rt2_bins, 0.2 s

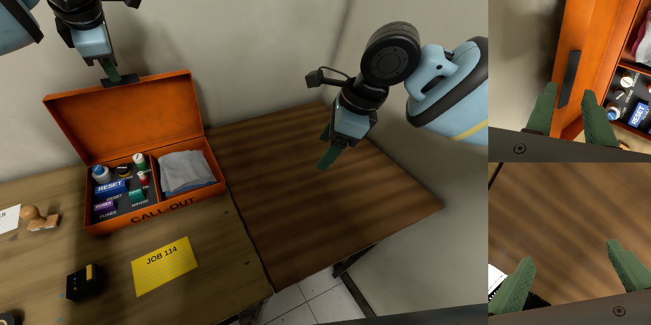R 508 -214 969, 7 16 -98, 92 -39 0, 80. L 681 228 1086, 40 13 -91, -87 -26 -42, 28. Base. Head -6 49. Camera 193 -8 1306, 66 -7 -75, -10 -100 0

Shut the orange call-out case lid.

0 128 128 128 128 128 128 69 128 128 126 128 128 128 189 128 128 128 128 128
